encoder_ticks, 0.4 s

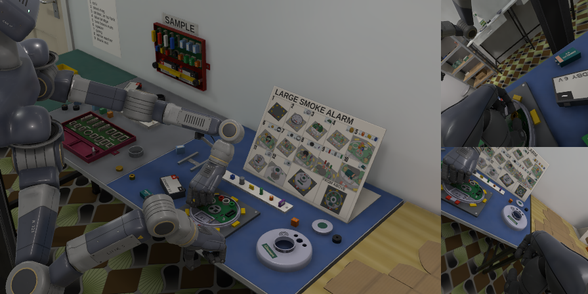R joints 93 59 -68 101 75 -80 -22, 423 -413 115, 0 0 -100, 94 34 0, 11, tips 17 28 106, 17 65 108, 6 43 74, -10 40 66, -21 39 60. L joints -12 71 -64 25 96 -98 -110, 490 -73 21, -3 -2 -100, 82 57 -4, 5, tips 20 -32 106, 19 -60 108, 7 -44 63, -10 -42 56, -22 -41 51. Torso joints 552. Base. Camera 209 -1402 1070, 21 82 -53, 97 -25 -1
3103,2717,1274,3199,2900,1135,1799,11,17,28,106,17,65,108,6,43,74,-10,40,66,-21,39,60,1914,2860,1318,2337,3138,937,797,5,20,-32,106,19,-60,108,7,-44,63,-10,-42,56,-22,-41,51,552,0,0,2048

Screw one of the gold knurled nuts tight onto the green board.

3103,2717,1274,3199,2900,1135,1799,11,17,28,106,17,64,107,6,44,74,-10,40,66,-21,39,60,1912,2860,1318,2336,3137,938,798,10,21,-28,108,19,-63,108,7,-45,63,-10,-42,56,-22,-40,51,551,0,0,2048
